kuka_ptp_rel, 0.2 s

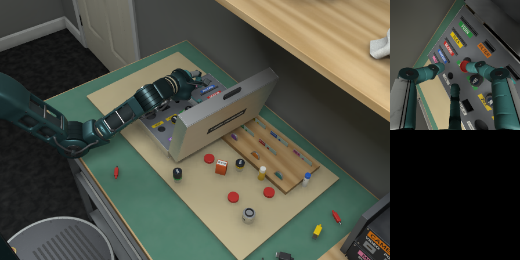R joints 31 25 101 47 -58 143, 633 -186 991, 65 9 -75, -75 -10 -66, 46, tips 0 -31 153, 27 16 153, -27 16 152. Torso joints 652. Base. Camera -47 -887 1900, 47 48 -75, 73 -69 1

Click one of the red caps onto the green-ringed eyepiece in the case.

PTP_REL {A1 0.85, A2 -4.47, A3 -3.07, A4 13.84, A5 9.88, A6 -13.70}
GRIP(46.5)
SET_middle({middle_x 1.3, middle_y 0.0, middle_z 0.1})
